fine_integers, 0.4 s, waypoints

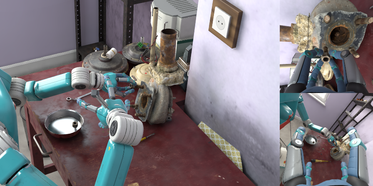R 372 -268 377, 16 94 -29, 96 -23 -19, 126, tips 0 -73 123, 72 0 123, 0 72 123, -72 0 123. L 652 62 129, 92 -22 -31, -35 -81 -48, 23, tips 0 19 123, 20 0 124, 0 -18 124, -16 0 123. Camera -98 -1242 1227, 41 68 -60, 87 -49 5
37185,-26844,37664,-16570,-11298,-10382,12610,0,-7254,12322,7236,0,12329,0,7235,12329,-7236,0,12329,65159,6181,12918,-22421,8950,-17340,2318,0,1882,12346,1985,0,12402,0,-1777,12363,-1639,0,12345

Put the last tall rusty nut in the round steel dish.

37196,-26851,37683,-16569,-11304,-10389,12610,0,-7253,12323,7235,0,12329,0,7235,12329,-7235,0,12329,65231,6078,13068,-14339,15575,-12787,3567,0,2446,12269,2501,0,12347,0,-2399,12298,-2505,0,12283
